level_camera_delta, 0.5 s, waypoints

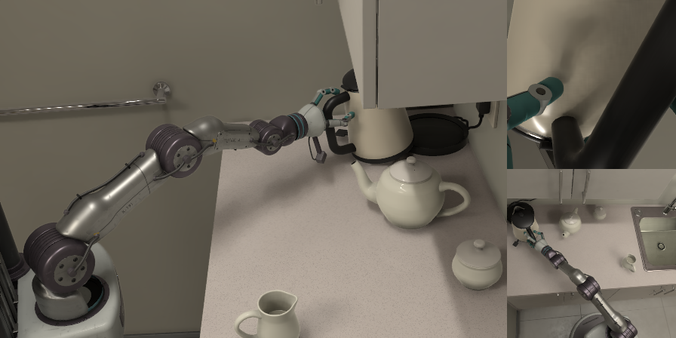R 133 772 1416, 79 11 61, -61 0 79, 64, tips 0 -30 123, 37 22 123, -38 22 123. Camera 913, -5 54 84, 100 9 0

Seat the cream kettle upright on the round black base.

R446505458514504522501t500500500i500500500m500500500
